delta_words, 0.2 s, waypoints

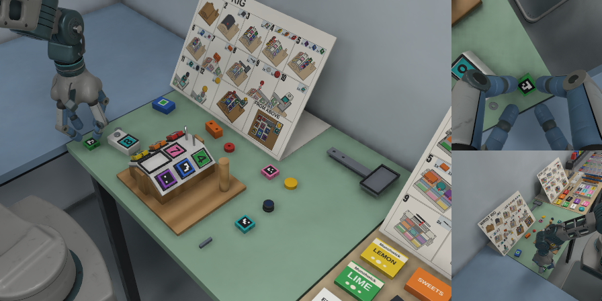R -332 693 841, -1 100 0, -82 0 57, 39, tips 0 -29 158, 29 0 158, 0 29 158, -29 0 157. Base. Camera 747, -1 67 74, 100 1 0

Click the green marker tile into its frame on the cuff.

R down 12 near 1 tipaway 0 open 1t500500500i500500500m500500500r500500500 B500500500
